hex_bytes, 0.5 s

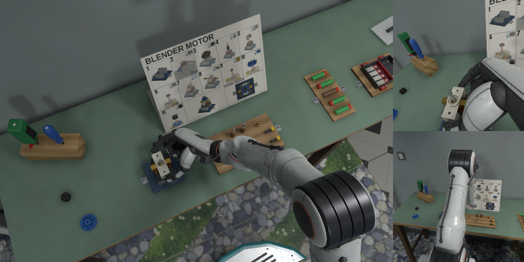R -108 1038 336, -67 66 -36, -44 4 90, 60, tips 21 11 177, 21 122 178, 9 62 104, -14 57 92, -31 56 81. Base. Camera 1928, 0 92 40, 100 0 0

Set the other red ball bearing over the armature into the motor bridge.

8667ED62A80080080090780080080080080080080080080D80180280E8037F3829800800800
